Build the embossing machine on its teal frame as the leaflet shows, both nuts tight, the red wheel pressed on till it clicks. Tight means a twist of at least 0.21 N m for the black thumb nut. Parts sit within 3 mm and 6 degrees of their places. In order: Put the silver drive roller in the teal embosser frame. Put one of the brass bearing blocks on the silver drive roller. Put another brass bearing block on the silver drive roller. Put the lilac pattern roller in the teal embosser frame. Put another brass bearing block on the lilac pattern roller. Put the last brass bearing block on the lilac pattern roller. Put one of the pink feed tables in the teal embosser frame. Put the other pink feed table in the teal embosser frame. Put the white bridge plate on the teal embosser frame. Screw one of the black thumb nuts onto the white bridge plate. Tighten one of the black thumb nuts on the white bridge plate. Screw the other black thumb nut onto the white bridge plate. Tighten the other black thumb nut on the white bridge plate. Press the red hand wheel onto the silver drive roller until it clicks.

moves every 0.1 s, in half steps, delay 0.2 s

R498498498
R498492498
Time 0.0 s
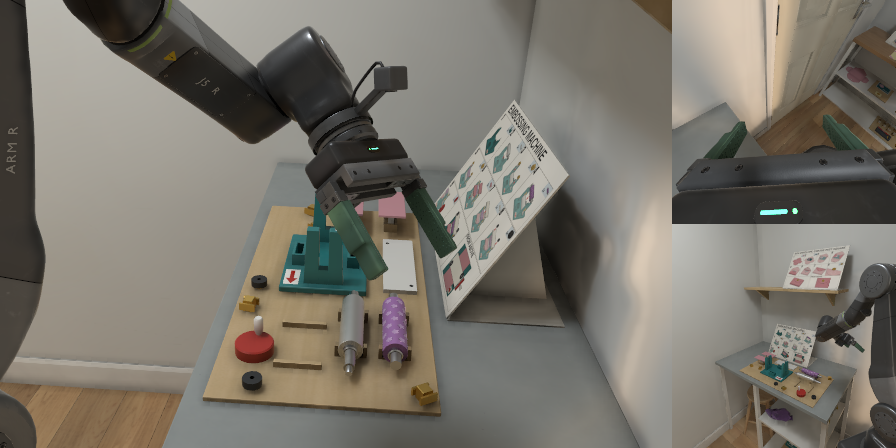C526 R520577385548563439434481428110e444487365

R500480498e500482500
R500466500e502464502
R498460500e502456502
R498466498e502464502
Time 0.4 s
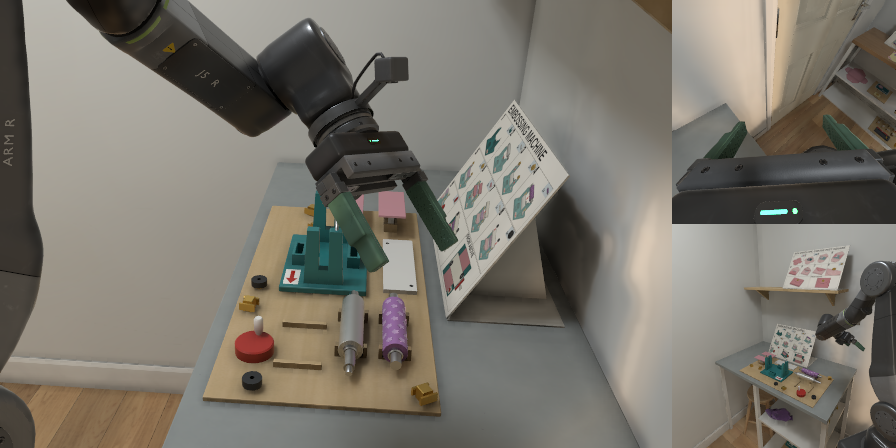C526 R520574385548563439434481428110e444485364

R500480498e500478502
hold
hold
R498498498
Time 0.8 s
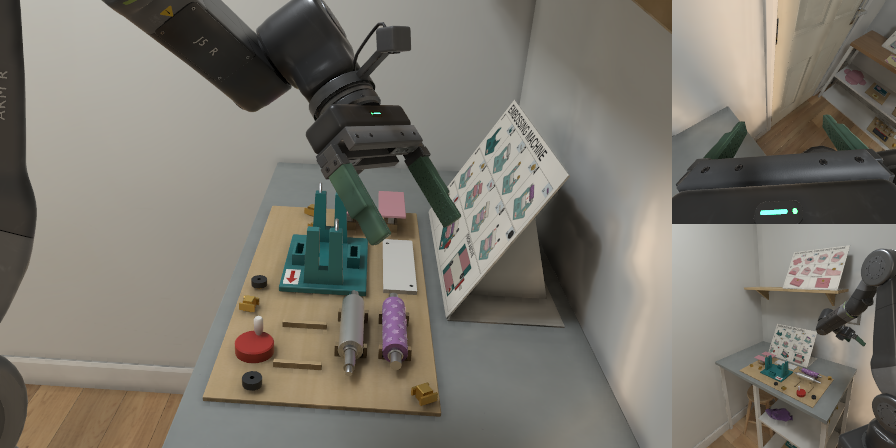C526 R520568385548563439434481428110e444478365

hold
hold
B500503498
B500511493
B501523486
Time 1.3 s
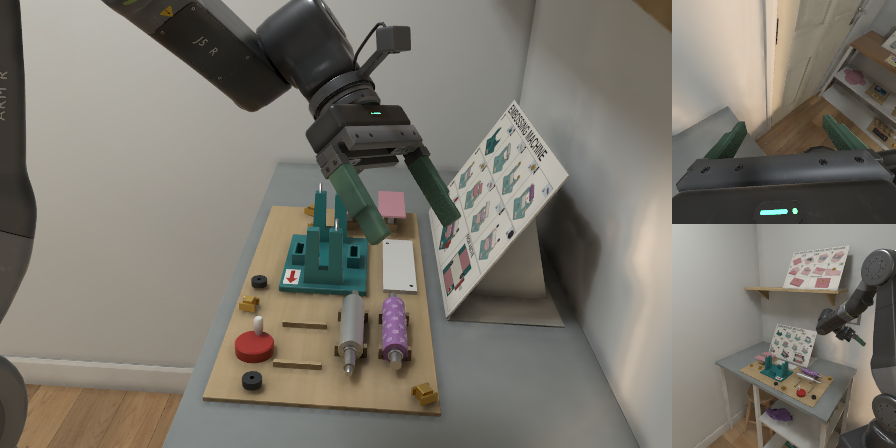C526 R520568385548563439434481428110e444478365

B502534479
B502544473
B502552468
B503558464
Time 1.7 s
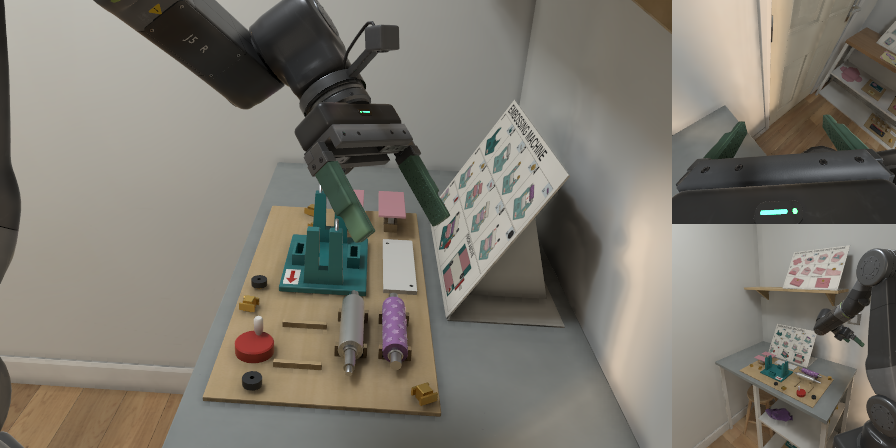C526 R516568386546563438431481430110e439478370

B504562461
B504564460
B504564460
B503563461
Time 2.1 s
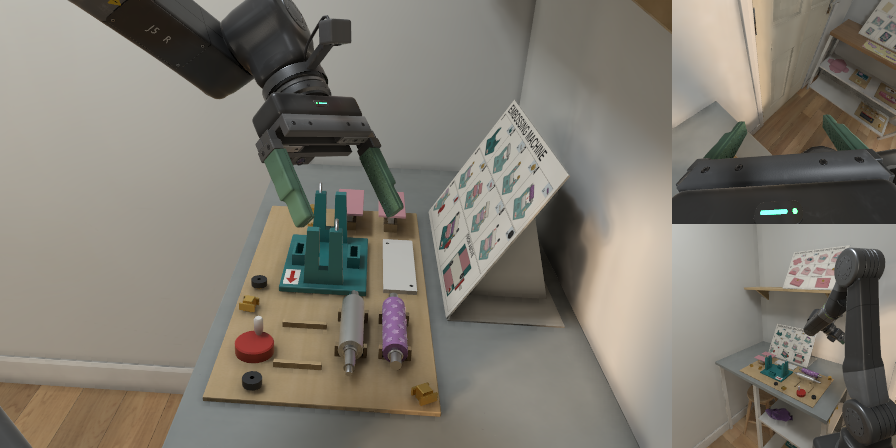C526 R503568392539563433424481438110e425478383

B503559463
B503553467
B502544472
B502535478
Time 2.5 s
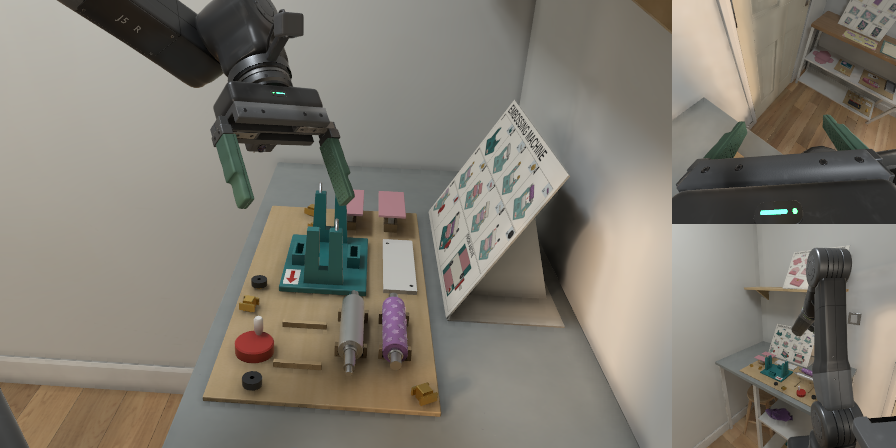C526 R490568400530563429417481448110e411478400

B501525484
B500514491
B501506497
B506507497
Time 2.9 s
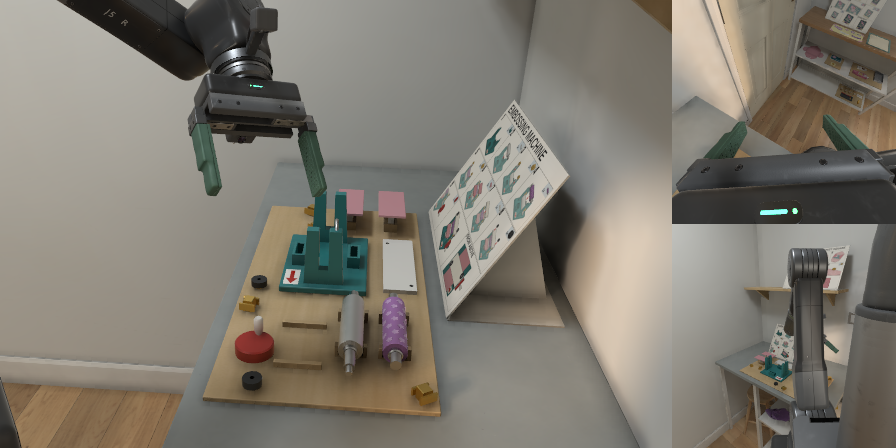C526 R483568405525563427413481454110e405478411

B512515492
B518525488
B524533484
B530540481
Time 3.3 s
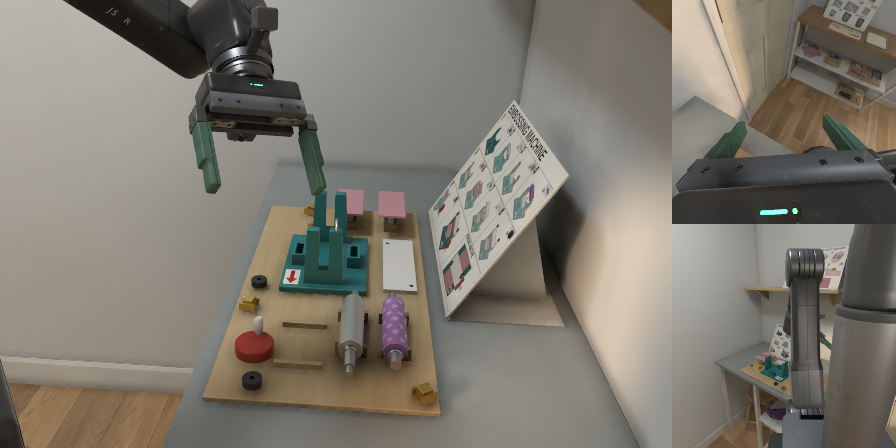C526 R483568407524563427413481455110e405478415

B534545478
B537548476
B539551475
B540552474
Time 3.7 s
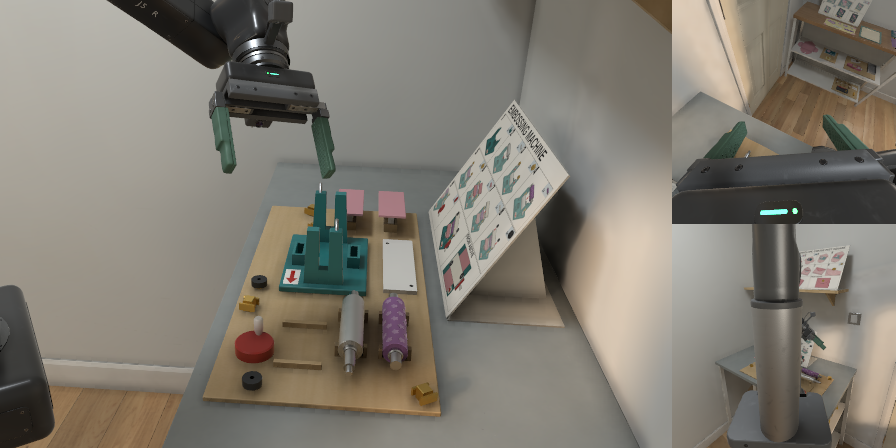C526 R486568422520563425410481460110e408478434

B539551474
B538549476
B535546478
B531541480
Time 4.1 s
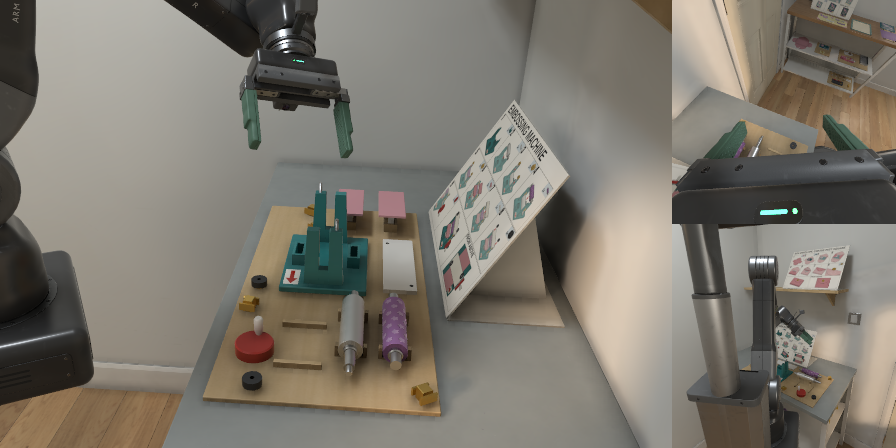C526 R491568441514563424407481467110e415478459

B526534483
B520527487
B514519491
B507510495
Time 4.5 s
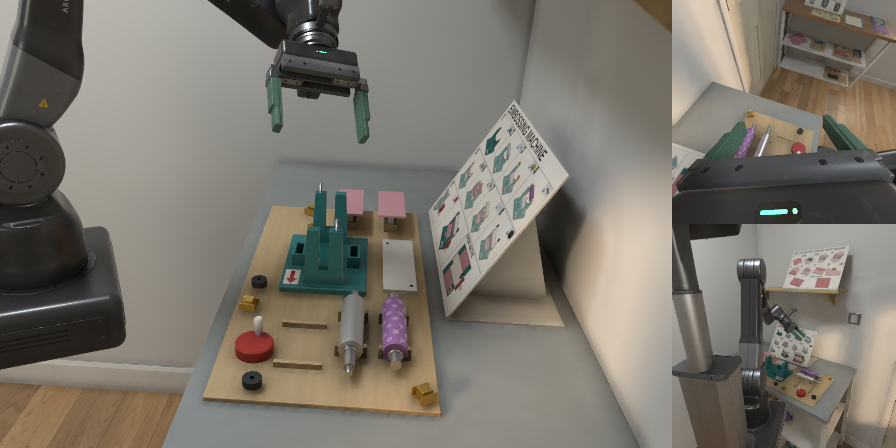C526 R497568456509563423406481473110e421478479

hold
hold
hold
hold
